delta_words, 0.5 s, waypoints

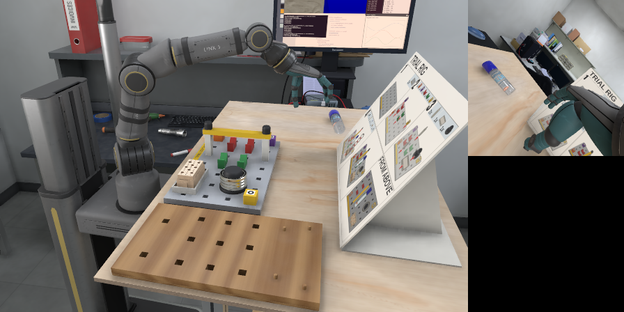R 200 309 946, 20 98 0, 98 -20 -3, 67, tips 13 -1 104, 17 79 105, 4 79 105. Base. Camera 438, 0 44 90, 100 1 0

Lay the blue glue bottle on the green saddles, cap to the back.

R right 103 down 32 away 121 tipnear 1 cw 3 tipright 5 open 1t500500500i500500500m500500500 B500500500
